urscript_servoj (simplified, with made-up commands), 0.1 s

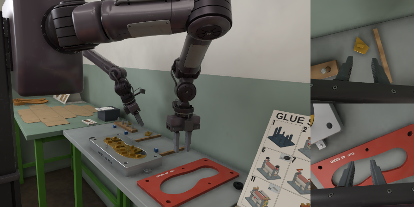R joints 101 52 -124 110 -64 -2 75, 429 -244 94, 0 0 -100, 95 -32 0, 31. L joints 94 47 -124 106 -35 -21 -59, 532 171 75, 43 -17 -89, -34 -94 1, 38. Torso joints 823. Base. Camera -118 -775 399, 61 77 -19, 79 -61 3
right: servoj([1.7712, 0.8994, -2.1573, 1.9219, -1.1251, -0.0319, 1.3016])
right: rq_move(183)
left: servoj([1.6419, 0.8227, -2.1672, 1.8485, -0.6180, -0.3588, -1.0258])
left: rq_move(166)
set_torso([0.823])
set_base([0.000, 0.000, 0.0000])

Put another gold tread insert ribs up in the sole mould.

right: servoj([1.7724, 0.8996, -2.1571, 1.9224, -1.1264, -0.0310, 1.3018])
left: servoj([1.6280, 0.8448, -2.1620, 1.8400, -0.5927, -0.3621, -1.0847])
set_base([0.000, 0.000, -0.0001])
